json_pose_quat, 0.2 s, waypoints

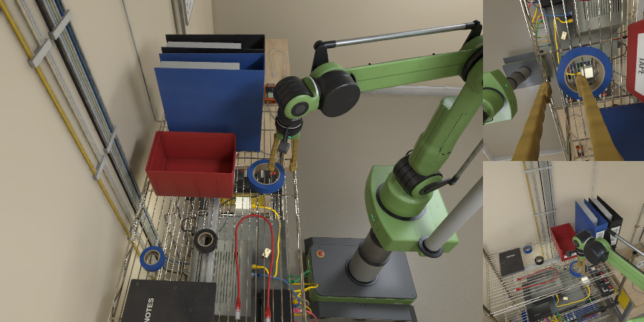R 595 193 1446, 1 0 -100, 100 1 1, 44. Camera 687 819 2223, 3 -63 -77, -100 -4 0
{"arm": {"position": [0.595, 0.193, 1.446], "rotation": [0.003, 0.703, 0.711, 0.001], "gripper": 0.044}}

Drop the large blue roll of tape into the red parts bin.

{"arm": {"position": [0.591, 0.194, 1.443], "rotation": [0.002, 0.710, 0.705, 0.001]}}
